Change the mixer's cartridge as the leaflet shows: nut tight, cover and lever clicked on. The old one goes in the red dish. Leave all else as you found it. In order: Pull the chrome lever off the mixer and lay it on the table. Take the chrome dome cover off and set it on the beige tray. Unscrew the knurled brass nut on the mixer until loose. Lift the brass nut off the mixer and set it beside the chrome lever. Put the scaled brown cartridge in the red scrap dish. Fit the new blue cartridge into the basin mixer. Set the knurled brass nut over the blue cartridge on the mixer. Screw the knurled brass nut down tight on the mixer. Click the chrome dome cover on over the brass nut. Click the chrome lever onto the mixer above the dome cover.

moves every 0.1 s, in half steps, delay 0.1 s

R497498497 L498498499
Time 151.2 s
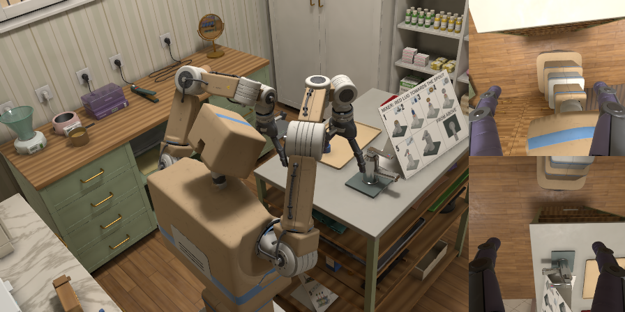C535 R561709530500600500436500576126t500426646i500574647e530654479 L506729572500600500564500423126t500575646i500426647e450656584

R497492497e500496502 L498492499e507498503
R499478496e500482500 L497478497e510490508
R500462498e500466498 L499462496e515478511
R498454499e501456496 L499454496e515472511
R497458497e504458501 L500456498e517472512
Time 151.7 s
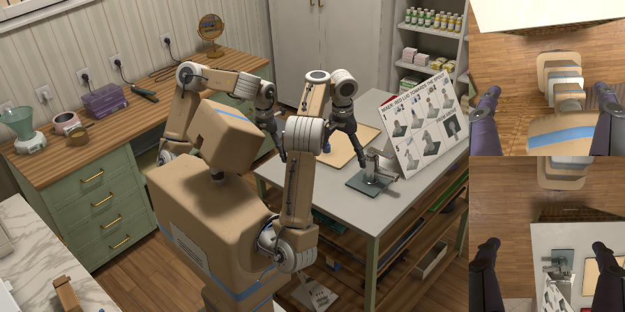C535 R561705530500600500436500577126t500426646i500574647e529650478 L506725572500600500564500423126t500575646i500426647e451654586

R497470497e506472507 L498470499e518484514
Re506492509 L500488498e515500513
Le509506504
hold
R497496497
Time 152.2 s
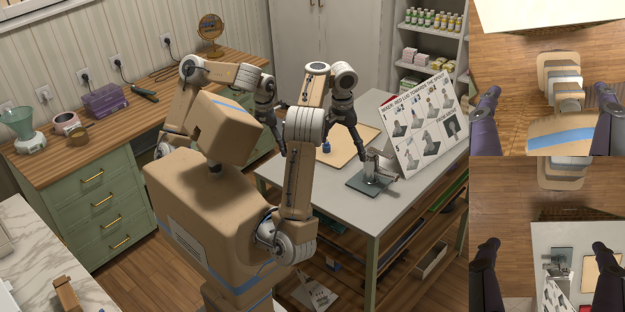C535 R561699530499600500436500576126t500426646i500574647e530644479 L507719572500600500564500423126t500575646i500426647e454650589

hold
L498498499
R500500498500500502500
R498502500501498504500
R496504501504496507500
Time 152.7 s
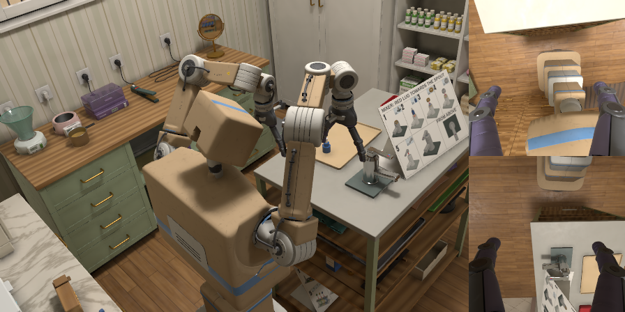C535 R561699530499600500435499576126t500426646i500574647e530644479 L506719572500600500564500423126t500575646i500426647e454650589

R496508501505494511500
R496510499506490517500
R494512501507488521500
R493514504508488525500
R493514504511486528500e558514483
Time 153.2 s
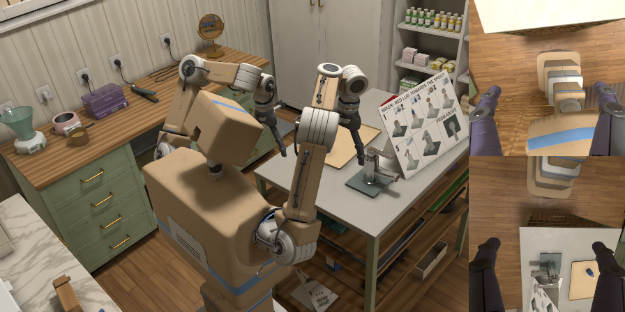C535 R560702531484599504431486571126t500426646i500574647e537645477 L506719572500600500564500423126t500575646i500426647e454650589

R492512502513484532500e566518475
R494512499518484533500e569526472
R496508499520484534500e573534471
R500504498523486538500e577540468
R503500495528486541500
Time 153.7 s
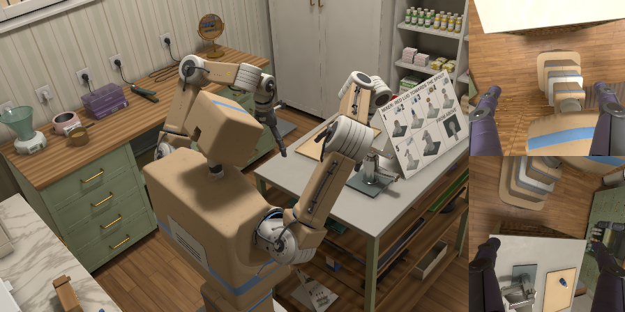C535 R558705532455588513430456556126t500426646i500574647e554650470 L506719572500600500564500423126t500575646i500426647e454650589

R510498491532488540500 L498498499
R517492486536490539500e576564448
R526488480540492540500e574574438
R536486469542498538500e568580431
R546486461543504535500e557584425
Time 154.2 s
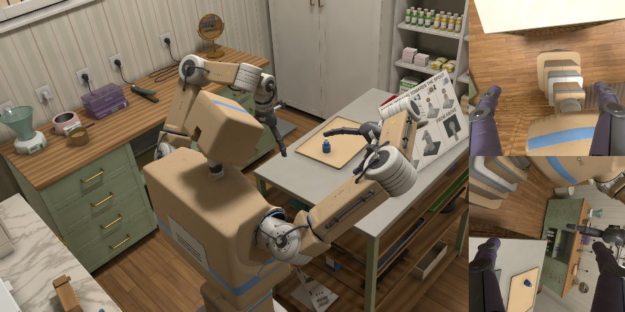C535 R563703530425558531449419529126t500426646i500574647e574665456 L507719572500600500564500423126t500575646i500426647e454650589

R558486450546508530500e547588417
R568488437549512526500e533592410
R577490423550520521500e516594402
R581492405549526517500e500592395
R579496389545532510500e484580393
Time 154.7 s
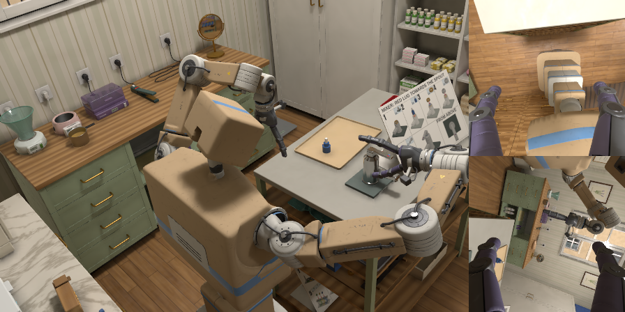C535 R581699514421519558472404494126t500426646i500574647e584689431 L507719572500600500564500423126t500575646i500426647e454650589

R577498371542538503500e464570389
R568498359536540496500e450556390
R559496345530544487500e429544389
R545494338522548481500
R537496331511554477500
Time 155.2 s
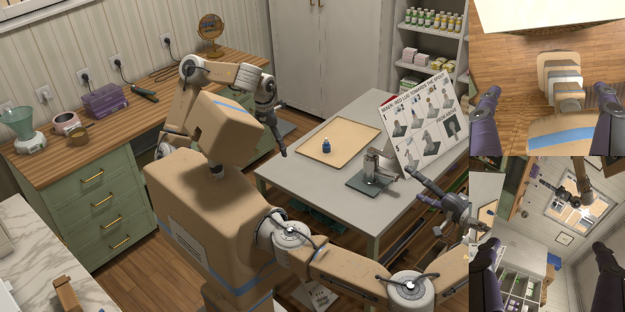C535 R601699477448497586461412474126t500426646i500574647e572706400 L507719572500600500564500423126t500575646i500426647e454650589

R541506322498564474500
R541516322486568475500
R529514325478566476500e409464453
R507502334472560478500e419458467
R483492329465558481500e415444477
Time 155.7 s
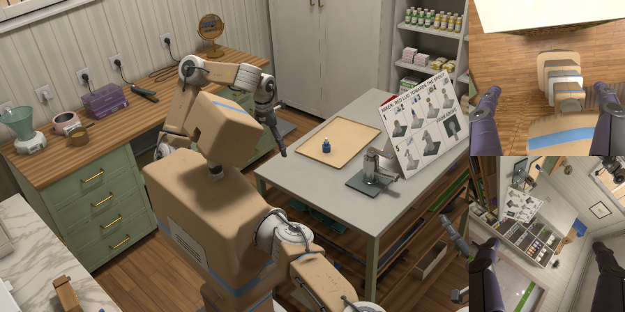C535 R613702431505512599436424512126t500426646i500574647e545701380 L506719572500600500564500423126t500575646i500426647e454650589

R454488309455564502500e409428490
R431502290453576544500e421422504
R411512284464590584500e444426515
R392504297482604601500e462434521
R369482313489620603500e474432529
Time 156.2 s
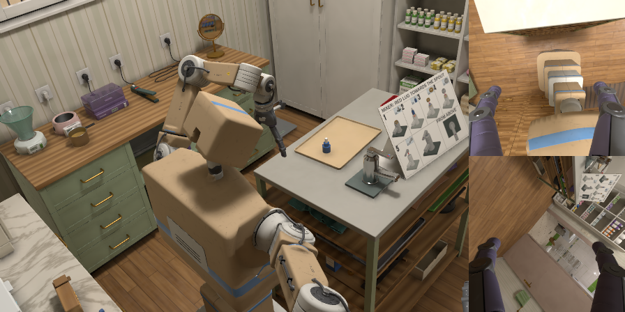C535 R598704375549559564495428570126t500426646i500574647e523681378 L506719572500600500564500423126t500575646i500426647e454650589

R364462349486612591500e494426538
R399462408483574570500e520434541
R450482460486528544500e539452536
R480500484489504531500e546466532
R488508493489496525500e548472528
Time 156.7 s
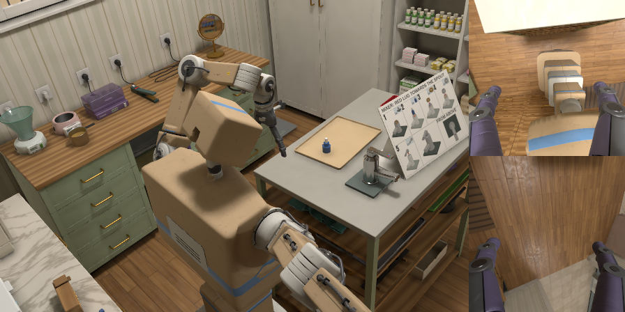C535 R573698347531592523576461553126t500425646i500574647e522664387 L506719572500600500564500423126t500575646i500426647e454650589

R487506495490494521500e545480527
R483502496490494519500e545484527
R481498496490496517500e543488525
R481494498489496515500e540490524
R483494498489496513500e538494522
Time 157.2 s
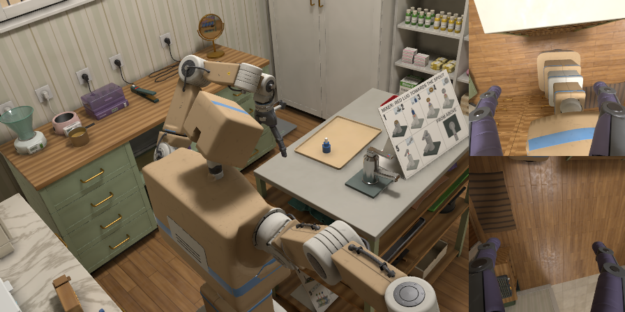C535 R570699345513598516578480559126t500425646i500574647e533659395 L507719572500600500564500423126t500575646i500426647e454650589

R484492500488498511500e536496521
R484492500488498511500e533498519
R484490502488498511500e528498516
R486490501490498509500e525502513
R488490501492498508500e523504509
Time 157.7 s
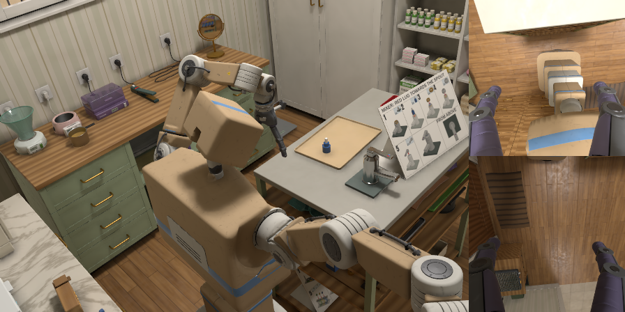C535 R566697344503600505578494562126t500425646i500574647e541656401 L507719572500600500564500423126t500575646i500426647e454650589

R490492500492498508500e520504508
R490492502493498506500e518504508
R490492502495498503500e513504505
R492494502497500503500e511502504
R494496501499500502500e508502500
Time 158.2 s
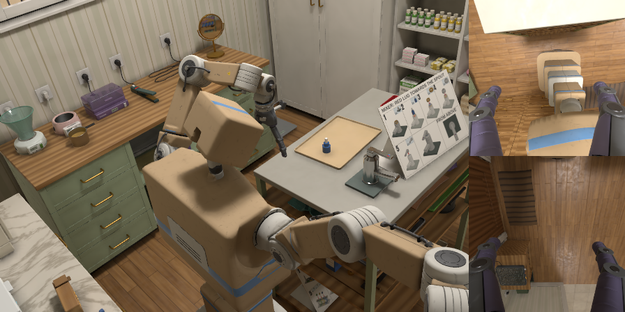C535 R564696344498600499577502563126t500425646i500574647e546657403 L507719572500600500564500423126t500575646i500426647e454650589

Re504504499
hold
hold
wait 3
R494496501
R492494502
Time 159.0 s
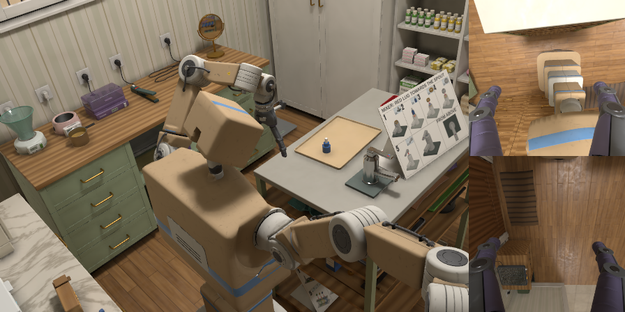C535 R564696344498600498577503563126t500425646i500574647e546657404 L507719572500600500564500423126t500575646i500426647e454650589

hold
hold
hold
hold
B501504500
B502510500
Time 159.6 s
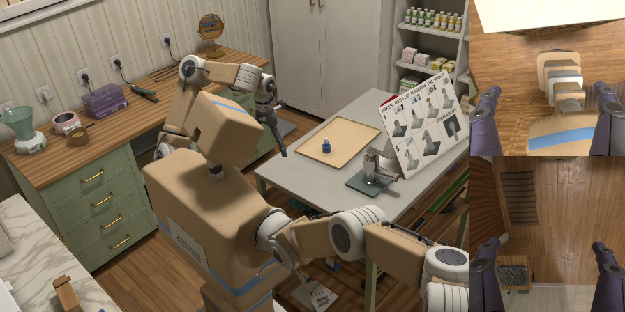C535 R564695345498600498577503563126t500425646i500574647e546656404 L507719572500600500564500423126t500575646i500426647e454650589

B503516499
B504522499
B505528499
B506535499
B507540499
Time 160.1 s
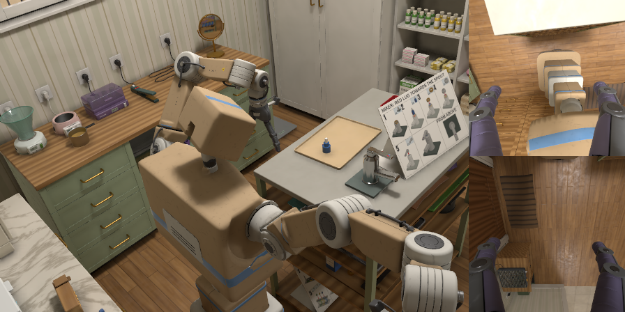C535 R558695354497600498578503563126t500425646i500574647e541656412 L501719582500600500564500423126t500575646i500426647e449650598

B508544498
B509550498
B510556498
B510559498
B511564498
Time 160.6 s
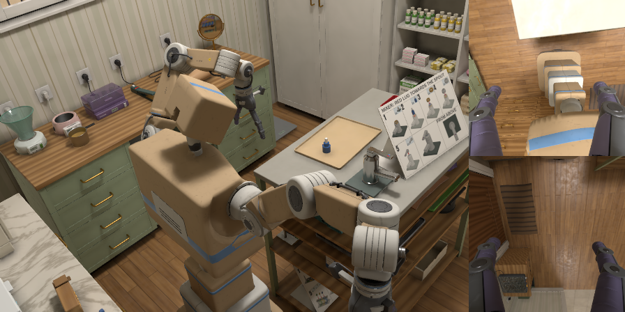C535 R543695377497600499578503562126t500425646i500574647e528656434 L488719605500600500564500423126t500575646i500426647e438650620

B512565498
B512567497
B513572497
B513572498
B513572498
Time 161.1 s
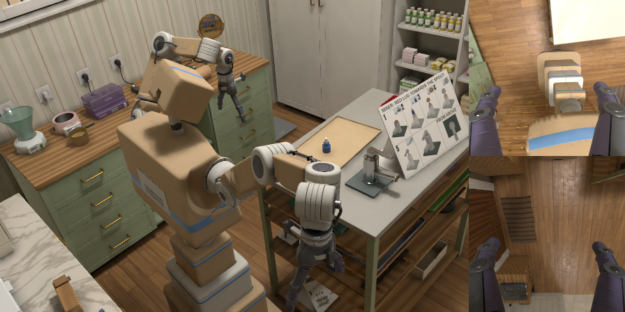C535 R524695408497600499579503562126t500425646i500574647e509656465 L471719637500600500563500422126t500575646i500426647e421650651

B513573497
B513572497
B512571497
B512570498
B512569498
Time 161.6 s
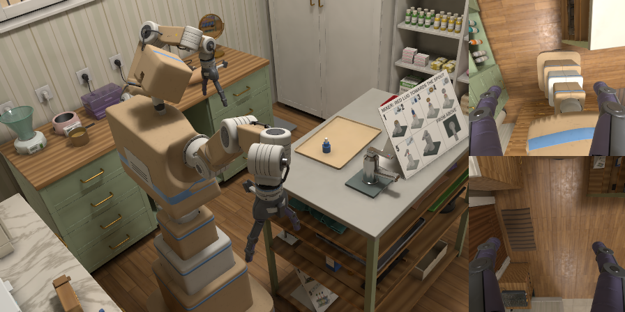C535 R503695442497600498579503561126t500425646i500574647e489657498 L453719671500600500562500422126t500575646i500426647e403650686

B512566498
B511563497
B511559498
B510556498
B509552498
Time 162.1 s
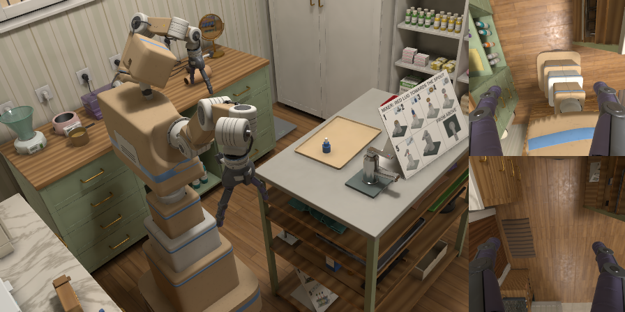C535 R487695470498600498580503560126t500425646i500574647e472657529 L438719699500600500561500421126t500575646i500426647e387650717

B508546498
B508541499
B506536499
B505530499
B504523499
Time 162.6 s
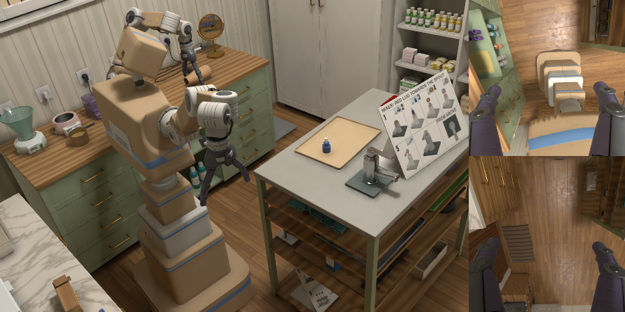C535 R474695492497600498580503560126t500425646i500574647e460657550 L427719721500600500561500421126t500575646i500426647e376650739

B503517499
B502511499
hold
B502500501
B506500501
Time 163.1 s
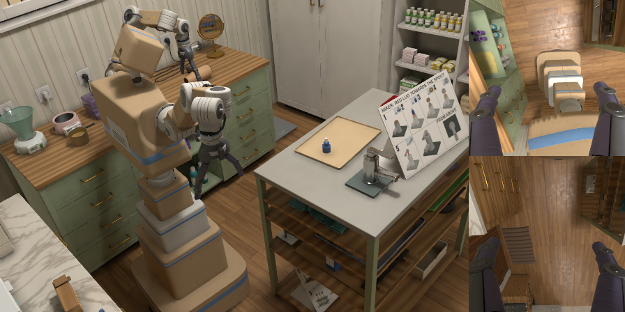C535 R471695498498600498580503560126t500425646i500574647e456657557 L424719727500600500561500421126t500575646i500426647e373650746

B510500501
B514500501
B518501502
B523501503
B527501503
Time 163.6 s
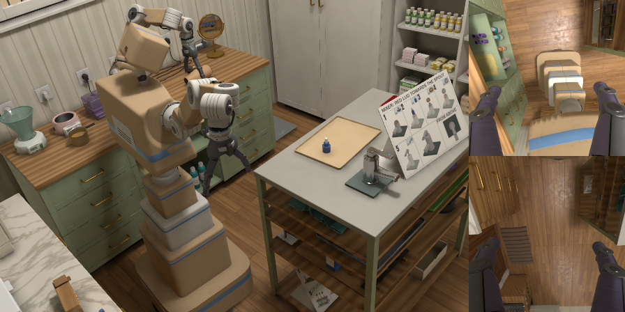C535 R477695503498600499580503560126t500425646i500574647e461656562 L429719732500600500561500421126t500575646i500426647e377650750

B531501503
B534501504
B538501504
B541501504
B543502505
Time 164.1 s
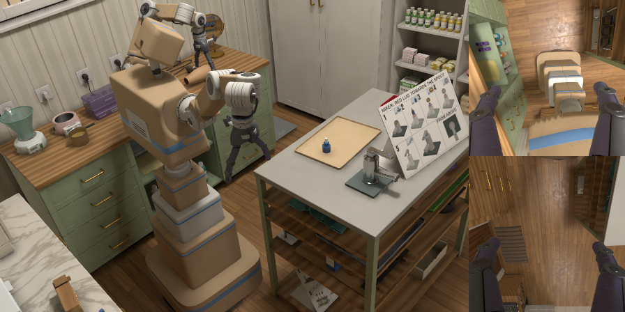C535 R493695515498600499579503561126t500425646i500574647e475656573 L442719744500600500562500422126t500575646i500426647e389650761

B545502506
B547502505
B550502505
B552502506
B552501506
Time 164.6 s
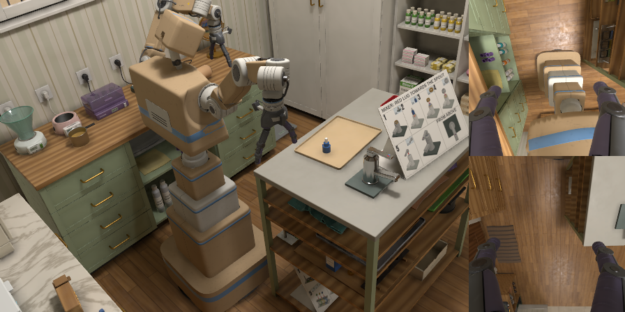C535 R516695534498600498578503563126t500425646i500574647e496656591 L460719761500600500564500423126t500575646i500426647e406650777

B555502506
B555502506
B555502506
B555502506
B554502506
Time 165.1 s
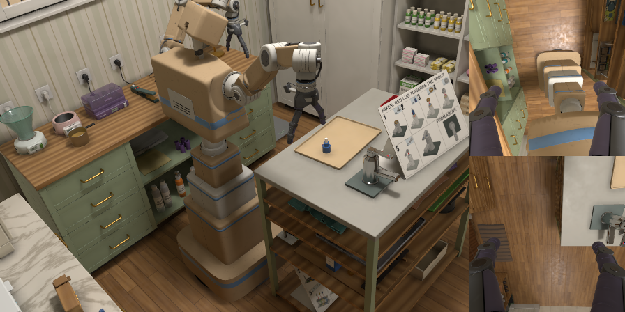C535 R541695556498600498576503565126t500425646i500574647e520656612 L480719782500600500566500424126t500575646i500426647e425650796

B553502506
B552502506
B551502506
B549502506
B547502505
